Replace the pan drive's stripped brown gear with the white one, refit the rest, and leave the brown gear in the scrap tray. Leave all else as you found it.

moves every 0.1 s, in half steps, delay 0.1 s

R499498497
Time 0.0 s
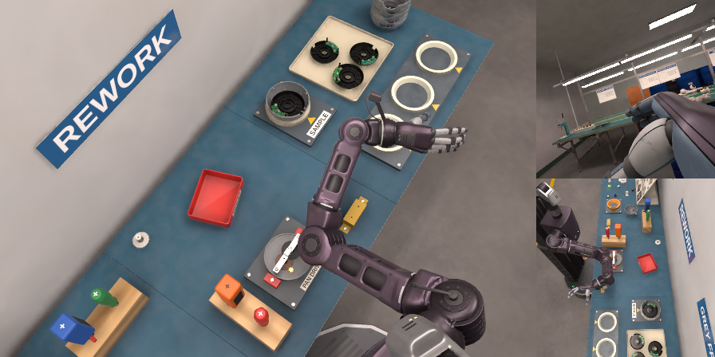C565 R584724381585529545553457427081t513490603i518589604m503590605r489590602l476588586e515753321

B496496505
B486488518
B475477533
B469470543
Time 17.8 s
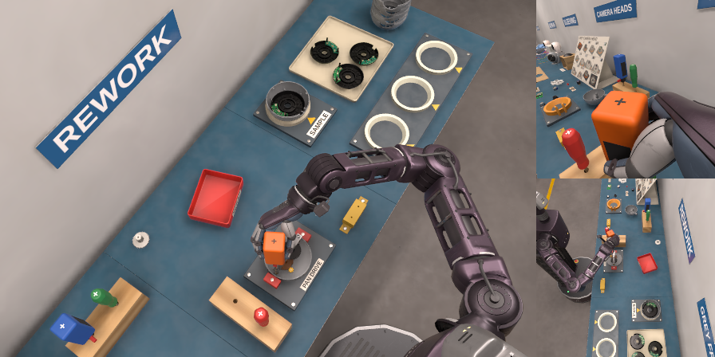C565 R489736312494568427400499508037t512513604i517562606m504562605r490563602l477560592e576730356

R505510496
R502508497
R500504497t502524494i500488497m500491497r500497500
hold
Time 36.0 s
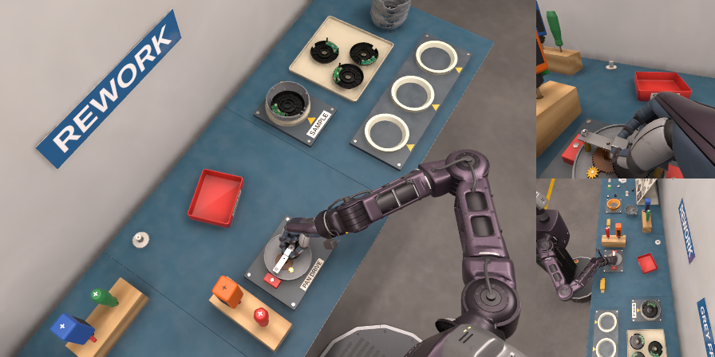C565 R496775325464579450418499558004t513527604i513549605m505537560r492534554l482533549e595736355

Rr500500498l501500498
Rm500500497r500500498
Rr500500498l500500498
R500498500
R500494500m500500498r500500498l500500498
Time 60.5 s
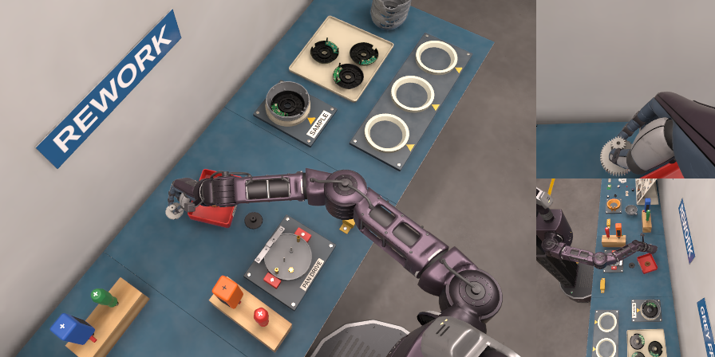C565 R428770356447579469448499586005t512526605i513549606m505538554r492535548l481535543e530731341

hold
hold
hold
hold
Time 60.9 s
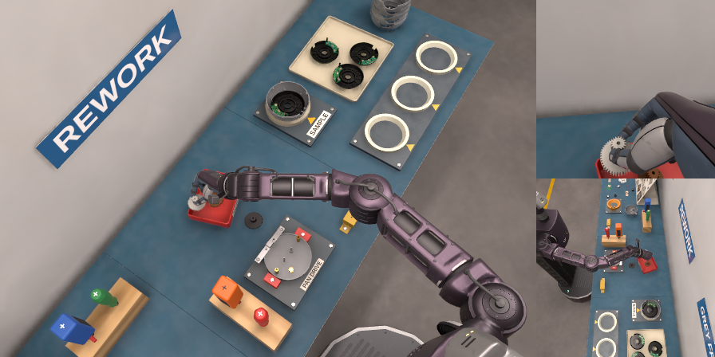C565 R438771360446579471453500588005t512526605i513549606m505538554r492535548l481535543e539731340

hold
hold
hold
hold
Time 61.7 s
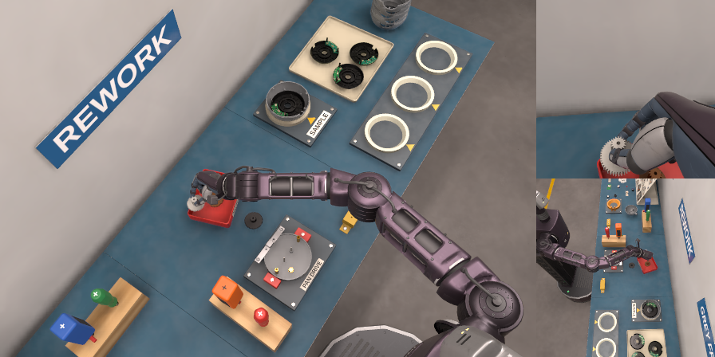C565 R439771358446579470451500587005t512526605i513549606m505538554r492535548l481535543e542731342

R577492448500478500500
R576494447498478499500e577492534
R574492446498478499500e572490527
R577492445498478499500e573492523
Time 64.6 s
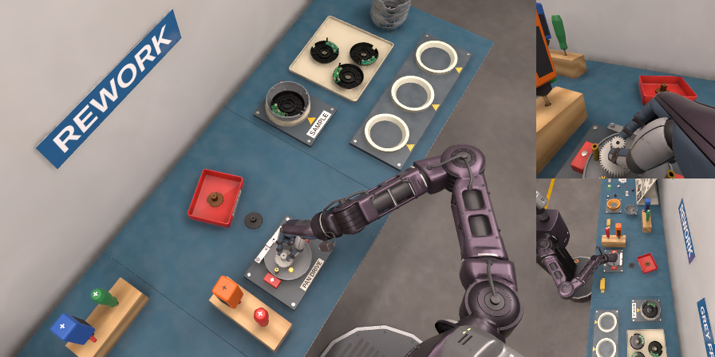C565 R494772323465579449418500557005t513526605i513549606m505538554r492535548l481535543e591731355

R500520497
R500524497
R500524497
R500520497
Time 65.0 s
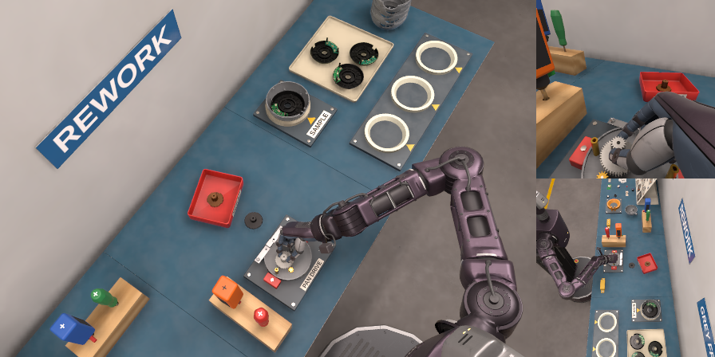C565 R494776322465579449418500557005t513526604i513549606m506538554r492535548l481535543e591733355

R500514497
R498506499
hold
hold
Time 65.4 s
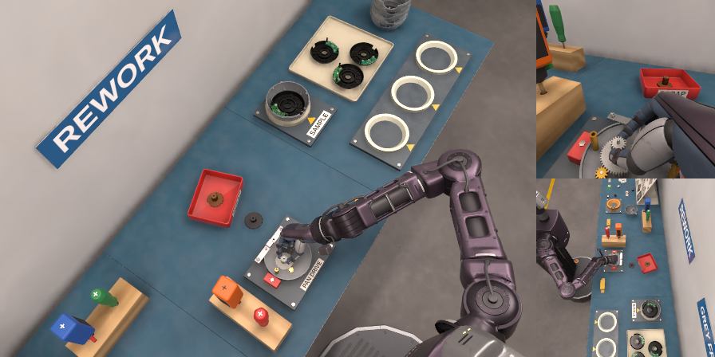C565 R494779322465579449418500557005t513526604i513549606m505538554r492535548l481535543e591735355

R500500497t501506498i501494498
Rt500502500i500498500
Rt500499500i500501500
Rt500497500i500503500
Rt500495500i499505500
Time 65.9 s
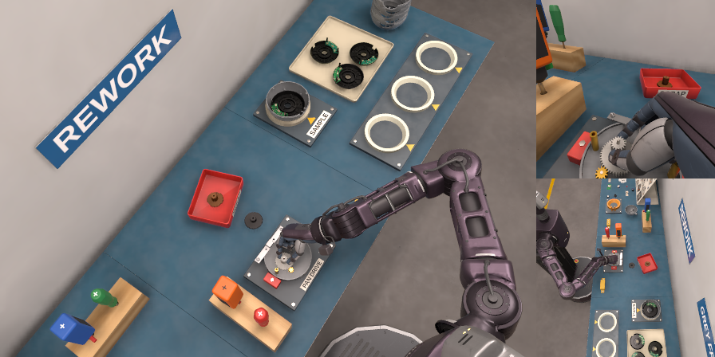C565 R494779322465579449418500557007t513524604i513550606m505538554r492535548l481535543e591735355

Rt500492500i499511499m500500502r500499502l500500502
Rt500496500i499508499m500498504r500498503l501498504
Rt500499500i500504500m500498504r500499505l500499503
R500496497t500502500m500499504
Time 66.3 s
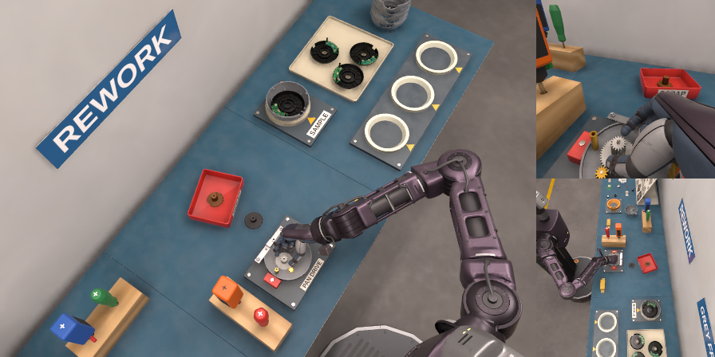C565 R494779322465579449418500557017t512518604i512559605m506536557r492534551l482534546e591735355

R500478497m500500502r500501503l500500501
R498462503t500497500i500503500m500500502r500500502l501499503
R489464524500502500500m500500502
R478478549500506500500t500497500
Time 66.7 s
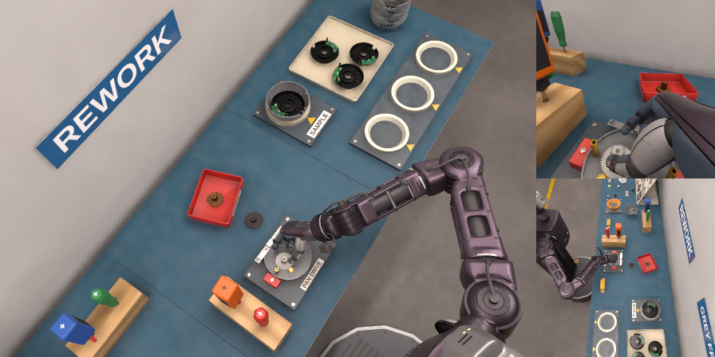C565 R493774323465579450418500557018t512518604i512561606m506536560r492534555l482533549e591733355

R467492570500508500500m500501502
R460502582500510500500e478484503
R458514584500510500500e470486503
R460522585502510501500
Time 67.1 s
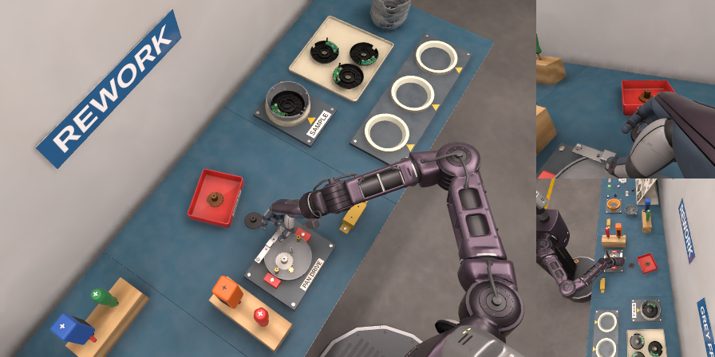C565 R486773339462579451421500562021t512516604i512563606m506536562r492534555l482533550e588729356

R461528584502512501500
R465532576500510500500
R478522549500506500500
hold
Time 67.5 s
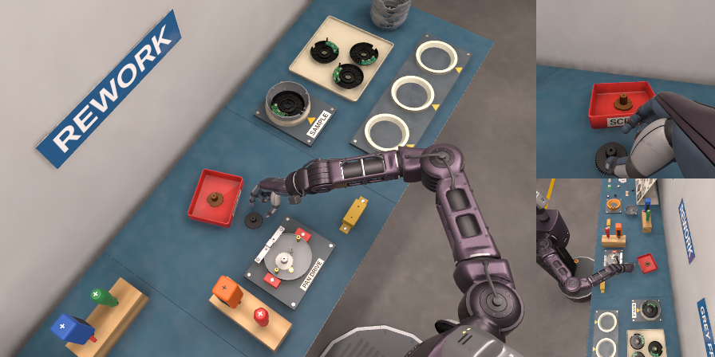C565 R478779356459578454426501567021t512516604i512563606m506536562r492534555l482533550e580729356

R500500500503502500500
hold
hold
R493514490
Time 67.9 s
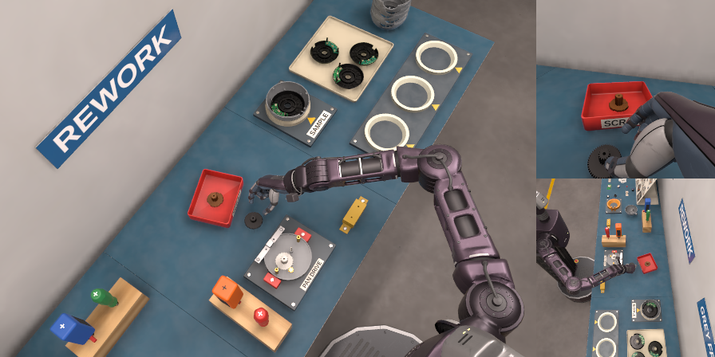C565 R478779357459579455426500568021t512516604i512563606m506536562r492534555l482533550e579730355

R488530483
R486536482
R488532483
R491526486
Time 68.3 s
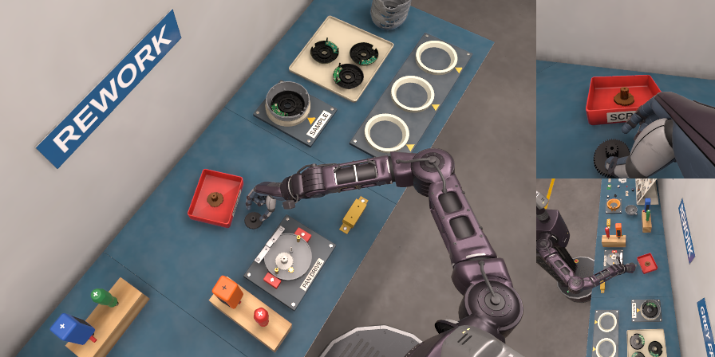C565 R476785354459579455426500567021t512516604i512563606m506536562r492534555l482533550e576733355

R491522488
R494514491
hold
R501498498
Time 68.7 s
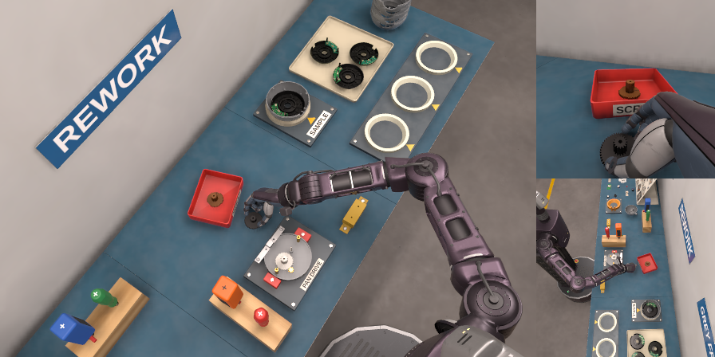C565 R474790352459579455426500568021t512516604i512563606m506536562r492534555l482533550e574736354

Rt500505500i500493500
hold
Rt500505500i500493499
Rt500504500i501493500
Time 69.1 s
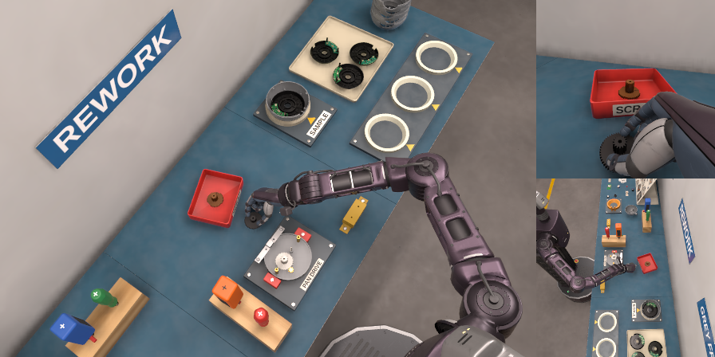C565 R474789352459579455426500568014t512520604i512557606m506536562r492534555l482533550e574736354

Rt500504500i501494500
Rt500504500i500495500
Rt500504500i500494500
Rt500504500i501494500
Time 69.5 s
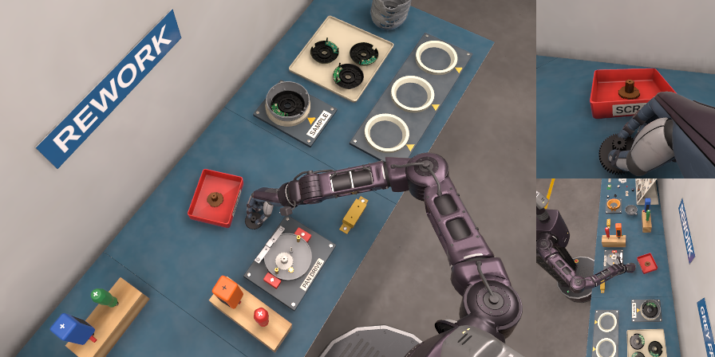C565 R474789353459579455426500568006t513525605i513550606m506536562r492534555l482533550e574736354

Rt500501500i500497499
Rt500506498i501493497m500500499r500500499l500500499
Rt501508497i501492496m500500497r500500497l500500498
Rt501510497i501492497
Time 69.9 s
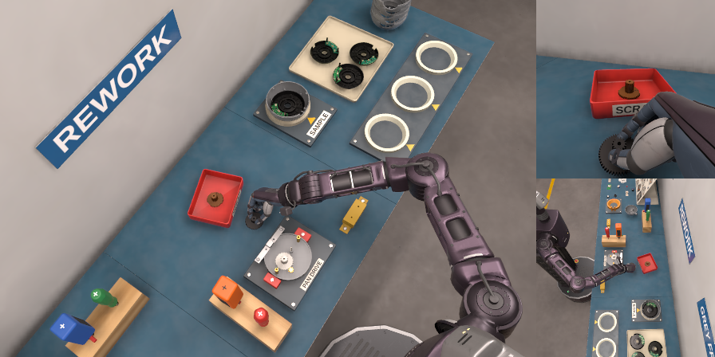C565 R474789353459579455426500568004t512525605i513548605m506537562r492534554l482533549e574736354

Rm500500497l501500498
Rt501508498m500500497r500500498l501501498
Rt501508498r500500498
R500496497m500500497r500500498l500500498
R500480497
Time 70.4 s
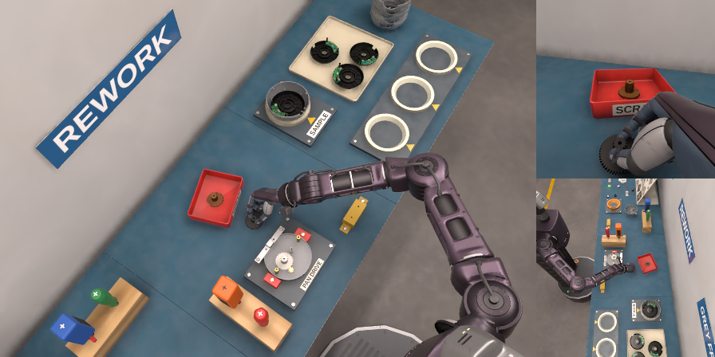C565 R474789353459579455426500568004t513526604i513548605m506537558r492534551l483533546e574736354

R500460497m500500498r499501498l500500499
R500442497
R504434495e510464507
R512438484500496500500e520462507
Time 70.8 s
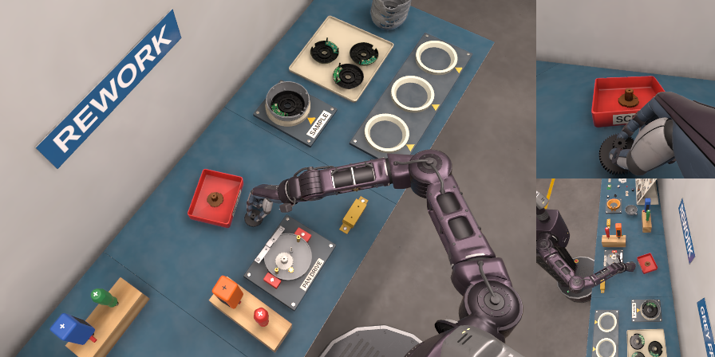C565 R474783353458579455426500568004t513526604i513548605m506537555r491535549l482533545e575733355

R527450471500494500500m500501499r500501499l500501499
R544466453500490500500
R555476441500486500500
R559484437500486500500
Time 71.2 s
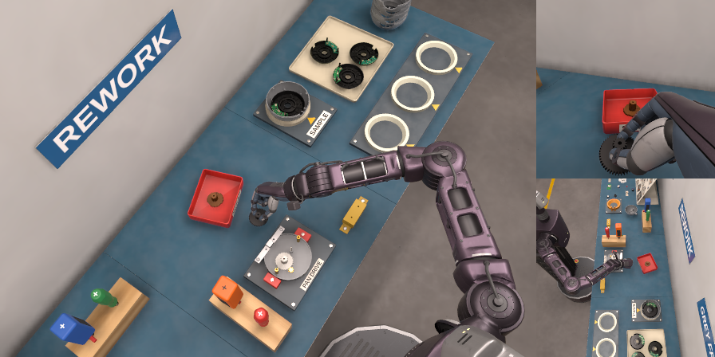C565 R480772347460579453424500565004t513526604i513548605m506538554r491535548l482534544e582727356

R557488438500488500500
R553496444498490499500
R544502453
R536508460498496499500
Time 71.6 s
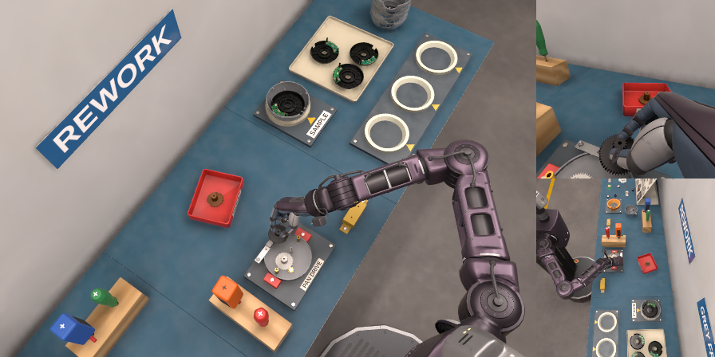C565 R492769335464579450419500558004t513526604i513548605m506538554r491536548l482534544e592727356

R528508466e522504497
R519506479e514498498
hold
hold
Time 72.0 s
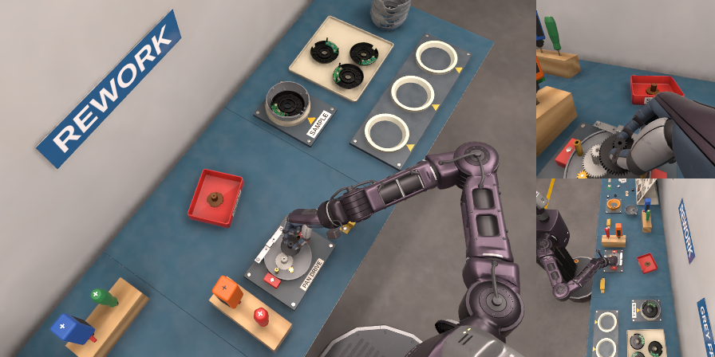C565 R498771329465579449418500557004t513526604i513548605m506538554r491536548l482534544e597728355

hold
hold
hold
R498502499
R498506499
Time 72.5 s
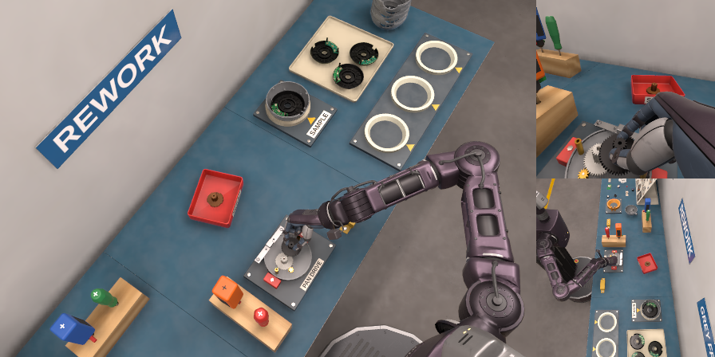C565 R498771328466579449418501557004t513526604i513548605m506538554r491536548l482534544e597728355

R500508497
R500510497
R500510497
R500510497
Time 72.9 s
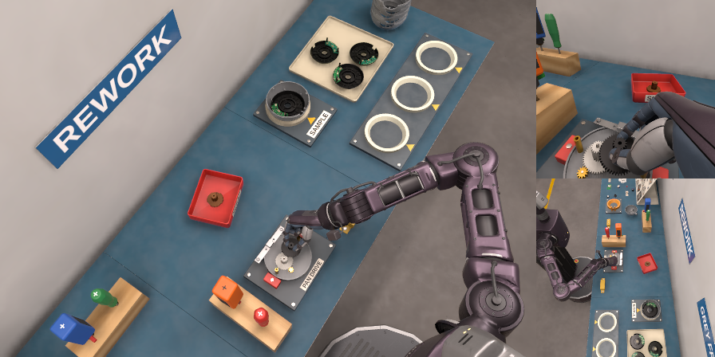C565 R498773328466579449418501557004t513526604i513548605m506538554r491536548l482534544e597728355

hold
hold
hold
R500508500
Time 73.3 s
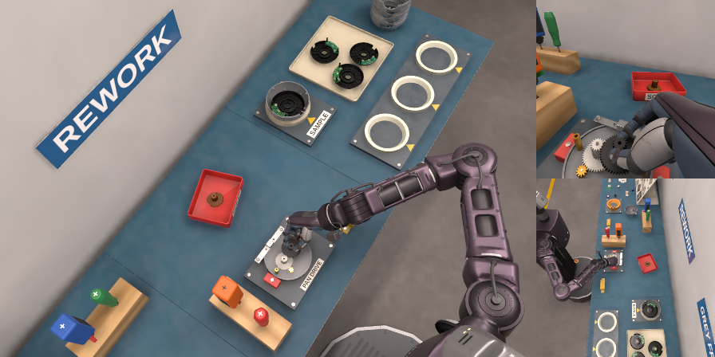C565 R498774328465579449418500557004t513526604i513548605m506538554r491536548l482534544e597729355

R500516500
R498520499
R498516499
R500514497
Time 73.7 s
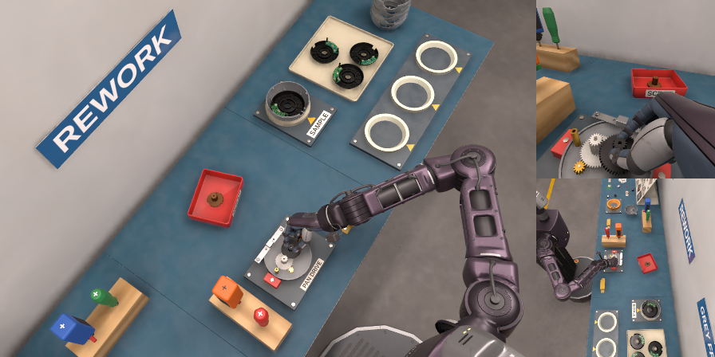C565 R498777329466579449418501557004t513526604i513548605m506538554r491536548l482534544e596730355

R500510497
R498504499502500501500
hold
hold
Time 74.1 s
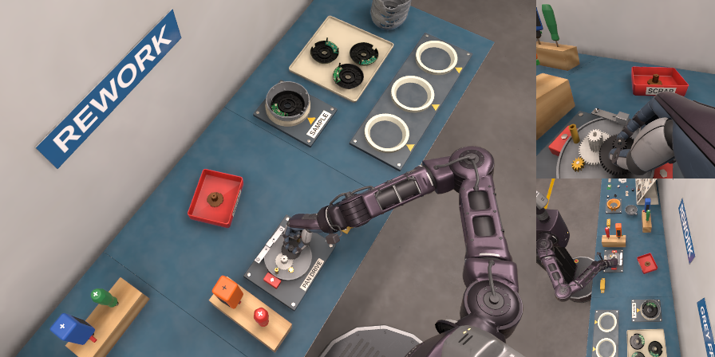C565 R498779329465579449418500557004t513526604i513548605m506538554r491536548l482534544e596732355

Rt501507499i501494499
Rt500502500i500498500
Rt500499500i500501500
R500500497t500497499i500503499
Rt500495499i499505499
Rt500493500i499511500m500500502r500498502l500499503
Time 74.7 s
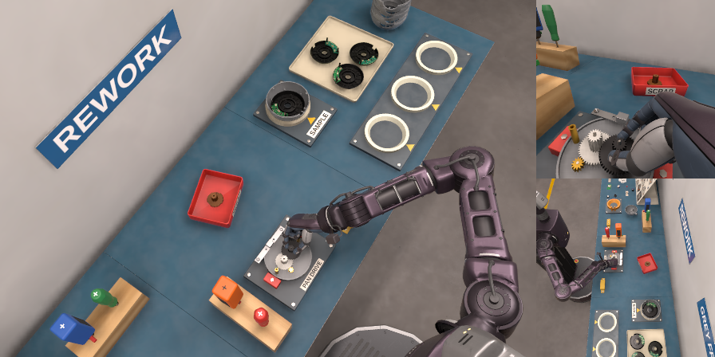C565 R498779329465579449418500557008t513523604i513550605m506538554r491536548l482534544e596732355

Rt500497500i499508500m500498504r500498503
Ri500505500m500499503r500499505
R501496498t500501500r500500504l500500501
R498480499m500500502l500500501
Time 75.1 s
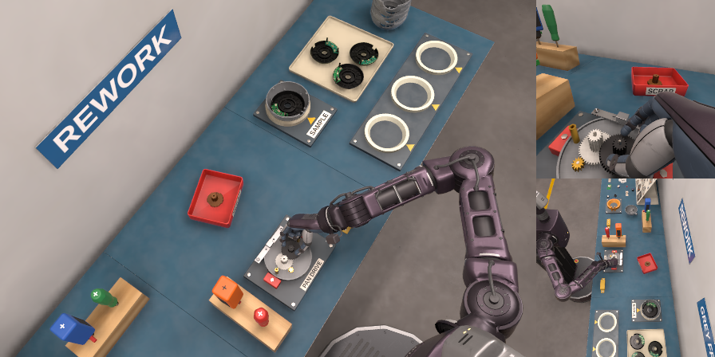C565 R498779329465579449418500557016t513519604i513559605m506536557r492534552l482533547e596732355

R494464501501500498500m499500505r500500502l500500501
R477466507510502493500r500500502l501500501
R458478516517504488500m500500502l501500501
R446488522522504484500m500500501l500500501
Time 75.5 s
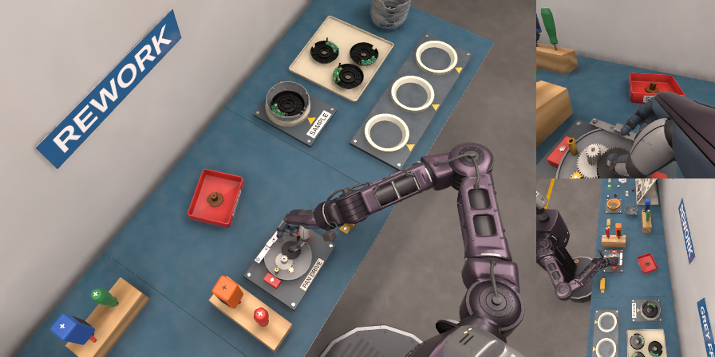C565 R495773330467582453418500557016t513520604i513559605m505536562r492534555l482533548e594729355

R445494523522504484500l500500501
R465496513514502491500l500500501
hold
hold
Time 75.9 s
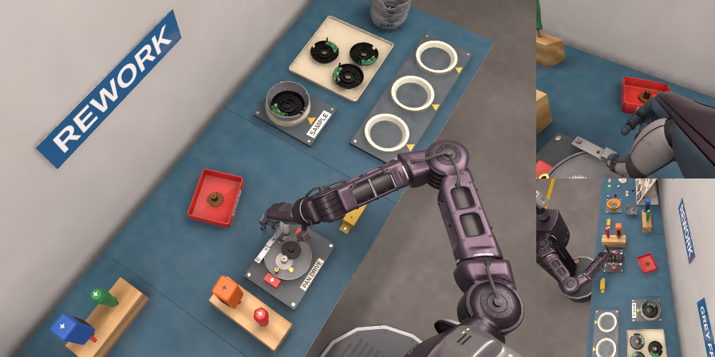C565 R486773335474590464419500559016t513520604i513559605m505536562r492534556l482533549e582727356

Rl500500501
hold
R500500497
hold
R501502498
hold
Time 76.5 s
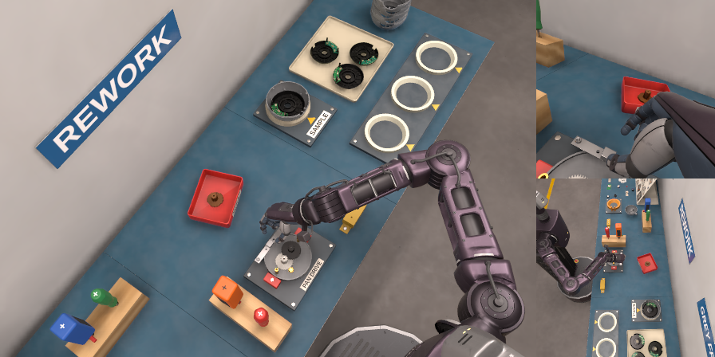C565 R486773335474590464419500559016t513520604i513559605m505536562r492534556l482533550e582727356

hold
hold
R493518490501502498500
R488538483501504498500
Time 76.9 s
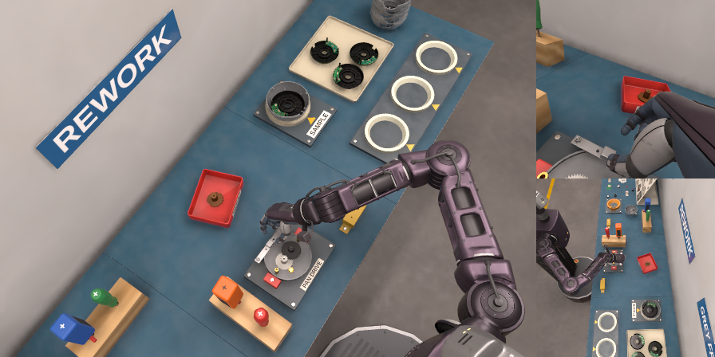C565 R486773335474590465419500559016t513520604i513559605m505536562r492534556l482533550e582727356

R488544483500504500500
R493534490
R498520493500502500500
hold
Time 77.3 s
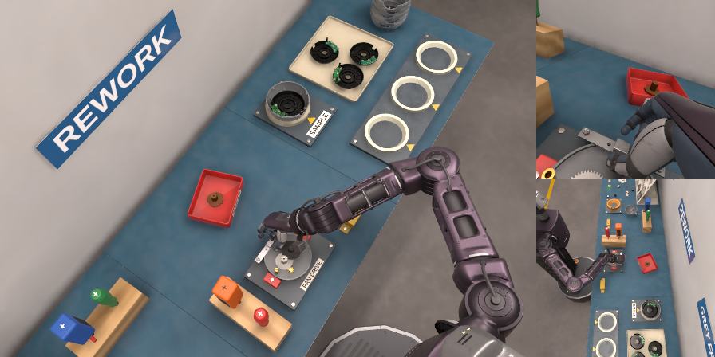C565 R484781332473590465421500561016t513520604i513559605m505536562r492534556l482533550e578732355

hold
Rt500504500i500496500
hold
Rt500504500i500496500
Rt500504500i500495500
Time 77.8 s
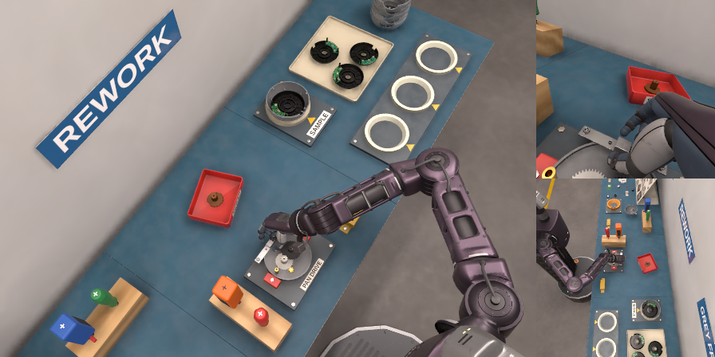C565 R484782332473590465421500561012t513522604i513557605m505536562r492534556l482533550e578733355

hold
Rt500503500i500495500
Rt500504500i501495500
Ri501495500
